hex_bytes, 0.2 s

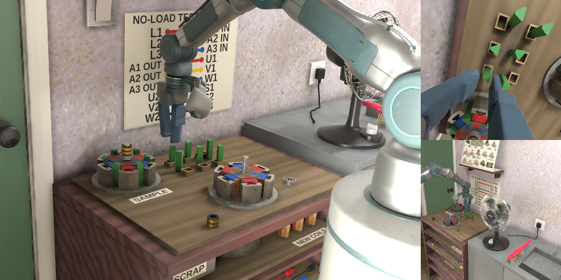R -67 505 1414, -1 100 1, 68 1 -74, 22. Camera 604, 2 34 94, 100 -6 0

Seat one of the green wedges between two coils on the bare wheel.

80B7F28C57E1805800C0D
